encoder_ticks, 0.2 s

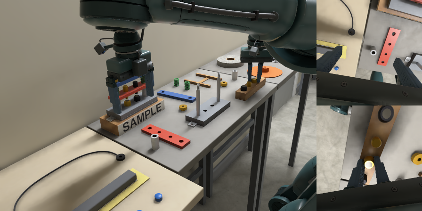R joints 81 65 -104 126 -107 74 -56, 337 -253 45, 0 0 -100, 87 50 0, 22. L joints 115 58 -123 109 -81 75 -134, 431 289 152, 0 0 -100, 0 -100 0, 110. Torso joints 442. Base. Camera -59 717 456, 61 -65 -45, -75 -66 -7
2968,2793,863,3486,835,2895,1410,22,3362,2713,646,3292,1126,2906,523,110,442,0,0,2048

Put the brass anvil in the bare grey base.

2986,2800,877,3501,857,2917,1411,0,3362,2713,646,3293,1125,2906,523,110,442,0,0,2048
